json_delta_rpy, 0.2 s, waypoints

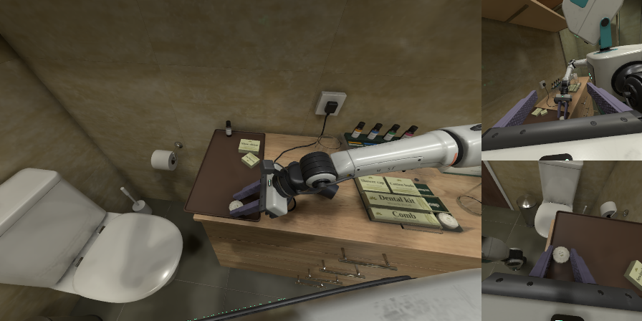R 385 -42 30, 19 64 -75, 95 -30 -1, 44. L 249 255 383, 18 -98 -7, -98 -18 -9, 128. Base. Camera 148 -13 489, 66 -11 -74, -17 -99 0

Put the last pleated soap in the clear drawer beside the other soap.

{"right": {"position": {"x": 3.1, "y": -7.1, "z": 16.0}, "rotation": {"roll": 0.0, "pitch": 0.0, "yaw": -1.5}, "grip": 0.32}, "base": {"forward": -0.1, "left": 0.0, "turn_left": 0.0}}
